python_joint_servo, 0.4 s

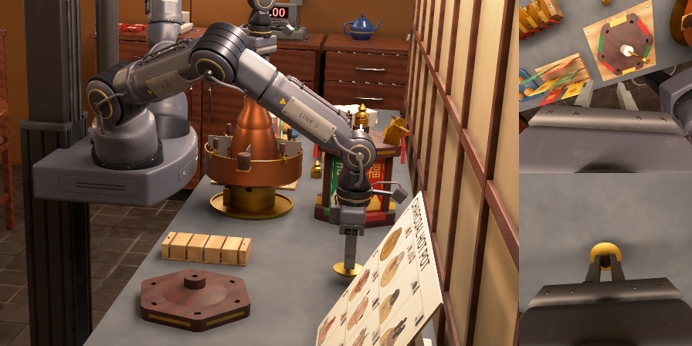R joints 29 58 20 69 -44 56 7, 572 -364 47, 0 1 -100, -1 -100 -1, 17. L joints 25 -5 -7 116 -20 60 -47, 285 408 261, 0 0 -100, -41 -91 0, 44. Torso joints 530. Base. Camera 560 -1842 651, -11 95 -28, 99 13 4
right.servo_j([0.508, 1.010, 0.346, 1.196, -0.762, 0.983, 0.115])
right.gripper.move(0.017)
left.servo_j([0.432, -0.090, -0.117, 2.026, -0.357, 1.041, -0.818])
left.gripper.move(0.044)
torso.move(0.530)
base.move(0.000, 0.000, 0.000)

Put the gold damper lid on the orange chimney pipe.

right.servo_j([0.424, 0.810, 0.355, 1.436, -0.727, 0.992, 0.256])
right.gripper.move(0.011)
